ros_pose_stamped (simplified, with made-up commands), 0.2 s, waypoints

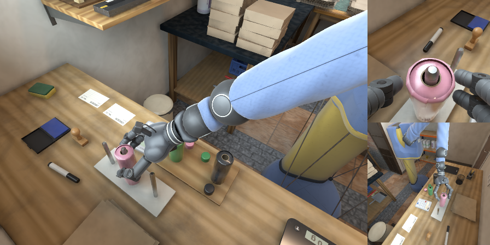R 566 -931 1052, 19 -72 -67, -97 -26 1, 68, tips 0 -47 176, 15 44 178, -15 45 178. Base. Camera 817 -704 1572, -63 -16 -76, -28 96 4
pose: {position: {x: 0.5659, y: -0.9305, z: 1.0523}, orientation: {x: 0.726, y: -0.555, z: 0.321, w: 0.249}}
gripper: {position: 0.0684}
thumb: {thumb_x: 0.0000, thumb_y: -0.0465, thumb_z: 0.1761}
index: {index_x: 0.0152, index_y: 0.0436, index_z: 0.1781}
middle: {middle_x: -0.0152, middle_y: 0.0451, middle_z: 0.1779}
base: {forward: 0.0000, left: 0.0000, turn_left: 0.000}

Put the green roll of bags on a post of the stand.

pose: {position: {x: 0.5580, y: -0.9119, z: 1.0698}, orientation: {x: 0.730, y: -0.546, z: 0.325, w: 0.251}}
gripper: {position: 0.0686}
thumb: {thumb_x: 0.0000, thumb_y: -0.0466, thumb_z: 0.1761}
index: {index_x: 0.0152, index_y: 0.0440, index_z: 0.1782}
middle: {middle_x: -0.0152, middle_y: 0.0450, middle_z: 0.1779}
base: {forward: 0.0001, left: 0.0002, turn_left: 0.000}
